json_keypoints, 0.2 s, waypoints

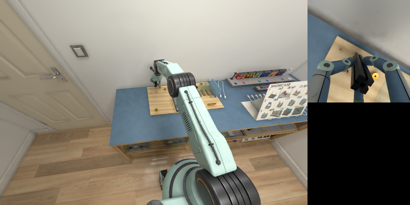R 773 84 101, 34 4 -94, 0 -100 -4, 20, tips 0 -16 145, 16 9 146, -17 10 146. Base. Head -7 53. Camera 42 200 764, 60 -8 -80, -13 -99 0
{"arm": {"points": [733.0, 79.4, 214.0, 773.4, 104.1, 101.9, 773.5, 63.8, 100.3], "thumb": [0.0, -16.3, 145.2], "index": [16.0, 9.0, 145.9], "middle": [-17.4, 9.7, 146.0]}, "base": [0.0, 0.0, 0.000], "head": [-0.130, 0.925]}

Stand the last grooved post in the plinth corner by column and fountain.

{"arm": {"points": [731.7, 77.6, 241.0, 772.2, 94.8, 128.6, 772.2, 69.4, 127.6], "thumb": [0.0, -5.9, 139.9], "index": [-0.7, 0.7, 137.0], "middle": [-0.5, 1.6, 137.2]}, "base": [-0.1, -0.1, 0.000]}
